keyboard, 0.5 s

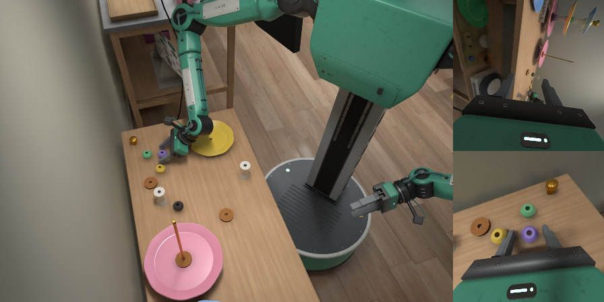R -235 1031 782, -72 69 -5, -9 -2 100, 59. L 395 927 489, -90 37 -24, -35 -93 -11, 60. Base. Camera 1051, 0 79 61, 100 -1 0

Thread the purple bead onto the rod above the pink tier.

R> w1 x33
